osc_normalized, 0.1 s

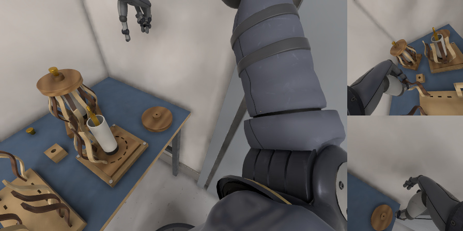R 625 -291 383, 0 0 -100, 34 -94 0, 72, tips 15 3 125, 24 90 126, 7 90 125, -10 40 66, -21 39 59. L 554 209 274, 5 -6 -100, -68 73 -8, 0, tips 14 -38 124, 17 -52 125, 7 -45 62, -10 -43 56, -22 -42 51. Base. Camera 113 -49 568, 53 -42 -73, -62 -79 0

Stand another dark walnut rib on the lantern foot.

[0.000, 0.000, 0.000, 0.000, 0.000, 0.000, -0.49, 0.000, 0.000, 0.000, 0.000, 0.000, 0.000, 0.000, 0.000, 0.000, 0.000, 0.000, 0.000, 0.000, 0.000, 0.000, 0.049, -0.130, 0.001, -0.004, -0.001, 0.142, 1.00, 0.000, 0.000, 0.000, -0.001, -0.005, 0.006, 0.000, 0.000, 0.000, 0.000, 0.000, 0.000, 0.000, 0.000, 0.000, 0.000, 0.000, 0.000]
